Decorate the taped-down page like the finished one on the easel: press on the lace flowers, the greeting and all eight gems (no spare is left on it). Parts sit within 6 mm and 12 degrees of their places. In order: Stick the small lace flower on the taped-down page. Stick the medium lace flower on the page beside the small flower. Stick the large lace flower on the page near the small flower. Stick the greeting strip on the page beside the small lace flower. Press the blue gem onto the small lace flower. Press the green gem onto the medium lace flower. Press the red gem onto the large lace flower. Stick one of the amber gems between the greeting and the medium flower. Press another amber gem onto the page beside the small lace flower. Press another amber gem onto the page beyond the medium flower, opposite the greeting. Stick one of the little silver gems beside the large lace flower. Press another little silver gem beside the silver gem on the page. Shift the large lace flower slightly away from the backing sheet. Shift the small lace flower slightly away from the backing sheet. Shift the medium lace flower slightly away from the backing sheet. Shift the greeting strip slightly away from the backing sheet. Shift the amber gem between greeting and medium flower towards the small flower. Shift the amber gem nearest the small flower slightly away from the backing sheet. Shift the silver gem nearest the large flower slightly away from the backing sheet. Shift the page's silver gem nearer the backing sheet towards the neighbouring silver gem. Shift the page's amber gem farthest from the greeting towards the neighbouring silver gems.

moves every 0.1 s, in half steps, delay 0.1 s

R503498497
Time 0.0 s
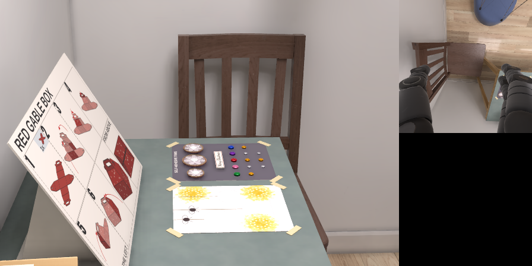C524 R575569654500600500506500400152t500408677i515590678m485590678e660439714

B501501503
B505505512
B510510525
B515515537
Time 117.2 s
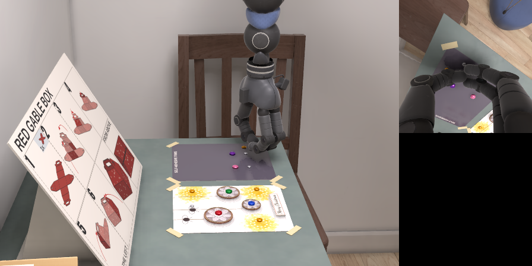C524 R531647561500600500554500416000t500491658i515506659m485506659e554481633

R467496478t500490502i500511501m500511501e480516487
R474496480t500491501i500510501m500510501
R487496489
R499496496
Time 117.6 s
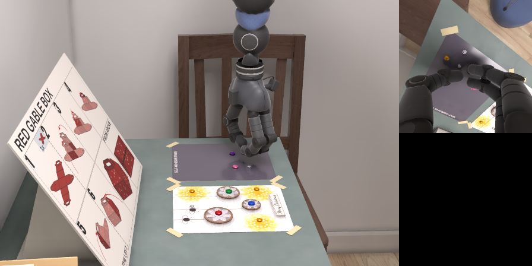C524 R524646557500600500554500416010t500483659i515515660m485515660e551483630

hold
hold
R511496503500492500500
R523494508500484500500
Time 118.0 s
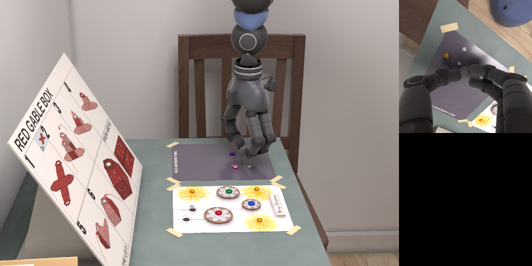C524 R524646556500600500554500416014t500481659i515518660m485518660e551484630

R535492514500476500500
R541494516500470500500
R541500516500468500500
R537508515500472500500
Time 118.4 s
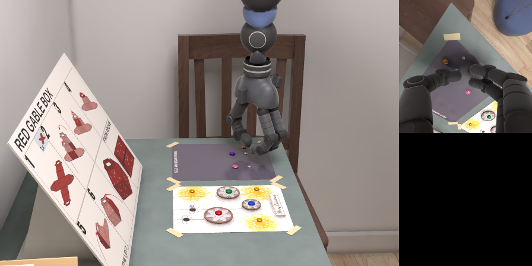C524 R530645559500600500568500426014t500481659i515518660m485518660e553481631

R527512509500478500500
R520512505500486500500
R511506503500494500500
R504502501e498504499
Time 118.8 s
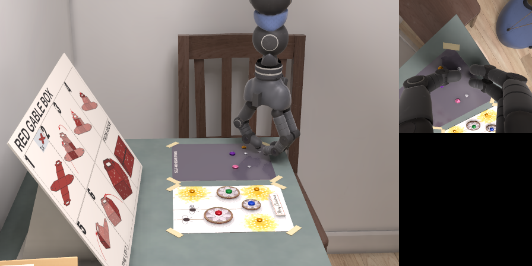C524 R536648561500600500579500439014t500481659i515518660m485518660e554481632

R502506499e495508497
R502514499
R502512501
hold
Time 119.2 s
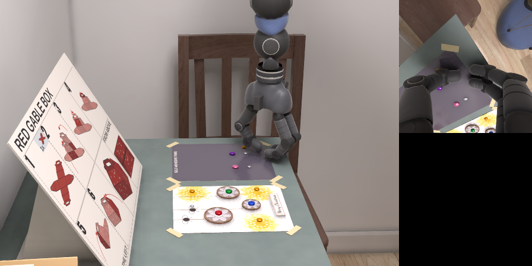C524 R536650561500600500579500439014t500481658i515518660m485518660e553483632

hold
hold
Rt500498502
R504498499
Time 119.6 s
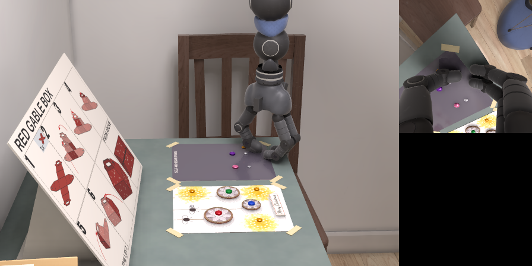C524 R536651561500600500579500439013t500482657i515518660m485518660e553483632

R504488499t500498503
R502480501
R493480504t500500501
R483488505t500501499
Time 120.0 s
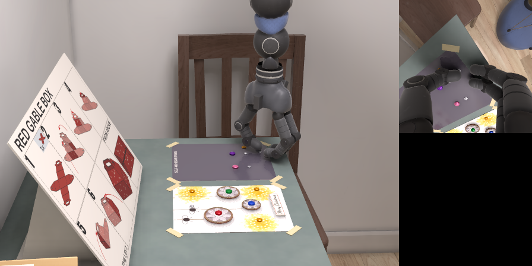C524 R536649562500600500579500439015t500480660i515518660m485518660e554481632

R483500505
R488506503
R494504502
hold
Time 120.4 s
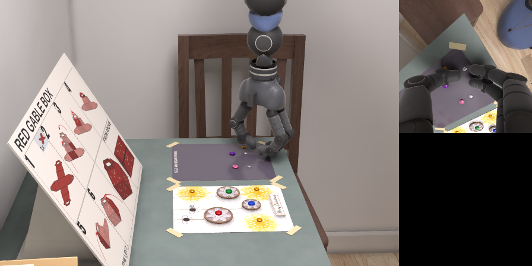C524 R532649563500600500579500439014t500481659i515518660m485518660e554481632

hold
R504502499
R504508499
R504510499
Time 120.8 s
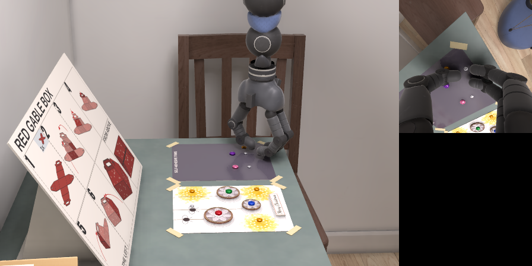C524 R532649563500600500579500439014t500481659i515518660m485518660e554481632

R502506499
hold
hold
hold
hold
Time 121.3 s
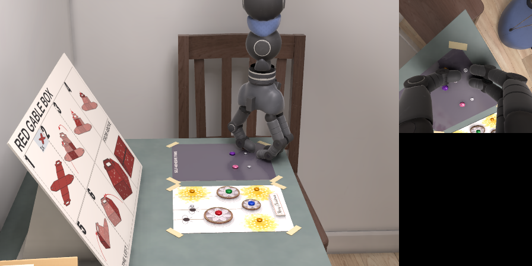C524 R532651563500600500579500439014t500481659i515517660m485518660e553483632

R504496501
hold
hold
R502500499
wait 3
R502496499
R502494499
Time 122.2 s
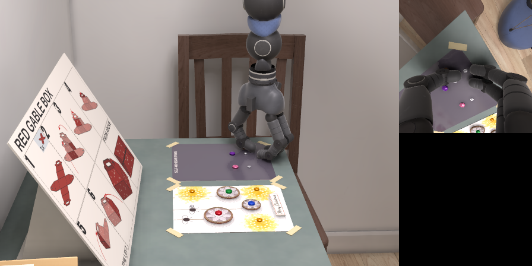C524 R532651563500600500579500439014t500481659i515517660m485518660e553483632

R502498499
R502500499
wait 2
Rt500504500i500496500m500496500
Rt500505500i500495500m500495500
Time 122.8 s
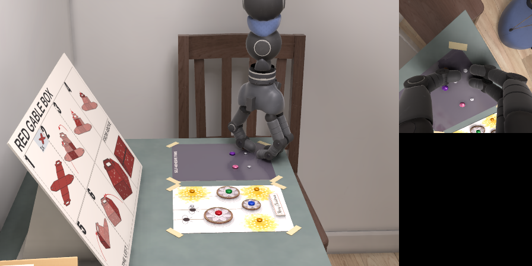C524 R532651563500600500579500439014t500481659i515517660m485518660e553483632

Ri500495500m500495500
Rt500504500i500495500m500495500
Rt500503500i500495500m500495500
Rt500503500i500495500m500495500
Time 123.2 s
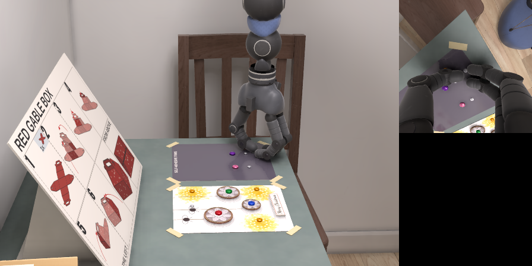C524 R532651563500600500579500439003t500486658i515512660m485512660e553483632

Rt500504500i500499500m500496500
Rt500500499i500499499m500500499
Rt500502498i500497498m500500499
Rt500503497i500495497m500499498
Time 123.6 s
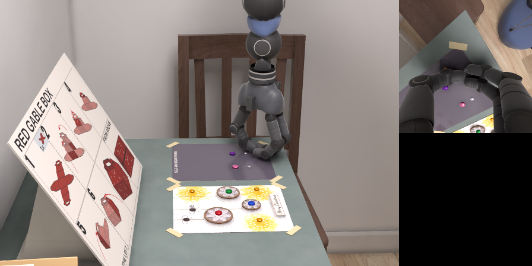C524 R532651563500600500579500439000t500488659i515511660m485508659e553483632

Ri500496498
hold
Rt500502499i500497499m500500501
Rt500501499i500498499m500501501
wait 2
Ri500497499
R502496499
R502494499
R502494499
R502492499
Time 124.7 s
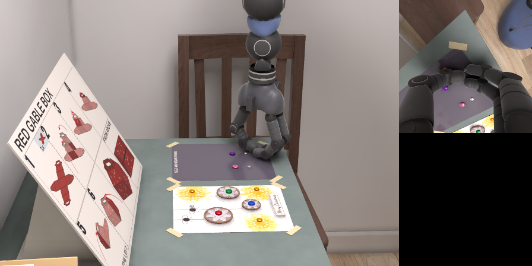C524 R532651563500600500579500439000t500488658i515511660m485508659e553483632

R502490499
R502488499
R502486499t500501500i500498499m500499500
R502482499t500502500
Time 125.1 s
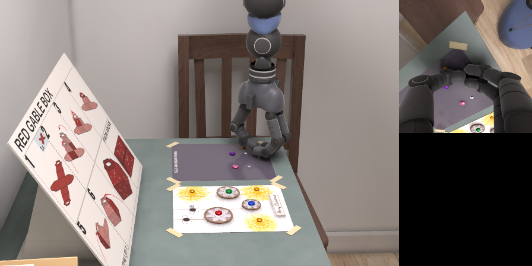C524 R532650563500600500579500439000t500488657i515508659m485508659e553482632

R502480499t500502499i500498499
R502484501t500503499m500498499e503488497
Ri500498499m500498499
R502498499t500502499i500498499m500498499
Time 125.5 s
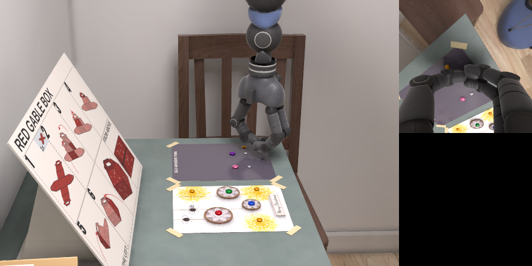C524 R532646563500600500579500439000t500491657i515507659m485507659e555479632

Rt500502499m500498499
Ri500498500
Rt500501500i500499500m500499500
R497496490t500499501i500501501m500501501
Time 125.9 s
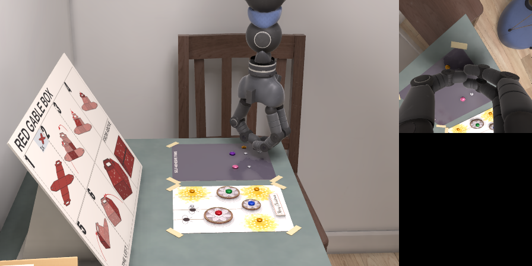C524 R532647563500600500579500439000t500492656i515506658m485506658e555479632

R485494475t500495501i500505501m500505501
R479494466t500491501i500510501m500510501
R479496468t500490501i500511501m500511501
R486496479
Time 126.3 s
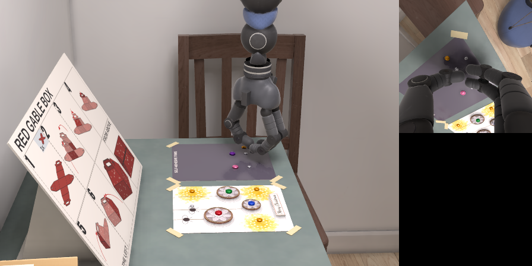C524 R528646557500600500579500439004t500486658i515512659m485512659e552481630

R495496491
hold
hold
hold
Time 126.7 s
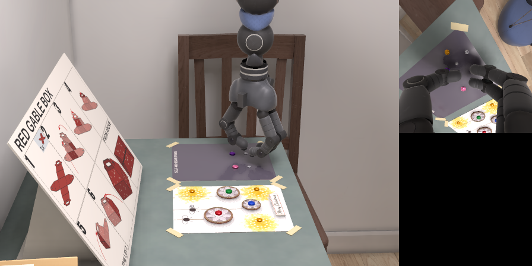C524 R527646556500600500579500439015t500481658i515518660m485518660e550482629

R515500517
R527502532e519490516
R530508535
R524512527
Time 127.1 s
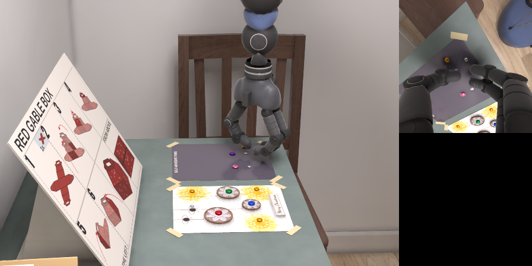C524 R530647560500600500579500439015t500480658i515518660m485518660e553481631

R514510515500498500500
hold
hold
hold
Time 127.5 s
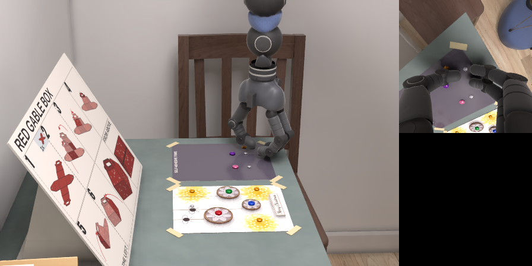C524 R532649563500600500580500440015t500480658i515518660m485518660e554481632

R502502499
R502508499
R502510499
R502506499
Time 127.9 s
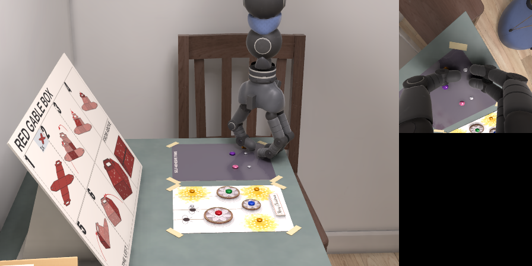C524 R532650563500600500580500440015t500480658i515518660m485518660e553482632

hold
hold
R502496499
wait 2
R504500499
hold
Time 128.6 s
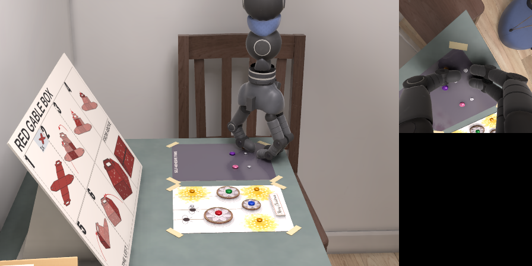C524 R532651563500600500580500440015t500480658i515518660m485518660e553483633

hold
Rt500505500i500496500m500496500
Ri500495500
Rt500505500m500495500
Rt500504500i500495500m500495500
